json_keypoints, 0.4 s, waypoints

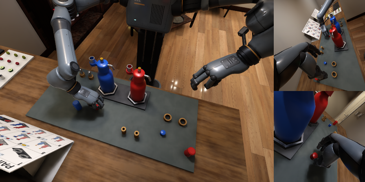R 638 -135 65, 0 0 -100, 1 100 0, 37, tips 17 20 124, 26 73 125, 6 74 125, -13 40 67. L 539 317 308, 0 0 -100, -51 86 0, 69, tips 17 -4 124, 27 -89 125, 6 -89 125, -13 -41 66. Base. Camera 910 147 704, -54 -13 -83, -28 96 4
{"right": {"points": [638.2, -135.6, 184.9, 638.0, -163.8, 64.9, 638.5, -106.8, 65.0], "thumb": [16.7, 19.9, 123.7], "index": [25.9, 73.4, 124.6], "middle": [5.6, 73.7, 124.6], "ring": [-13.1, 40.3, 66.7]}, "left": {"points": [539.5, 317.6, 427.7, 516.8, 355.6, 307.6, 561.9, 279.3, 307.7], "thumb": [16.7, -4.0, 123.6], "index": [27.4, -89.0, 124.9], "middle": [5.6, -89.3, 124.9], "ring": [-13.1, -40.5, 66.3]}, "base": [0.0, 0.0, 0.000]}

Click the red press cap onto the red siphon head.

{"right": {"points": [637.2, -135.6, 158.2, 637.9, -164.1, 38.3, 638.4, -107.3, 38.2], "thumb": [16.8, 19.8, 123.7], "index": [26.0, 73.1, 124.8], "middle": [5.6, 74.0, 124.6], "ring": [-13.1, 40.2, 66.4]}, "left": {"thumb": [16.8, -3.3, 123.6], "index": [27.1, -89.4, 125.0], "middle": [5.6, -89.1, 124.9], "ring": [-13.4, -40.6, 65.8]}}
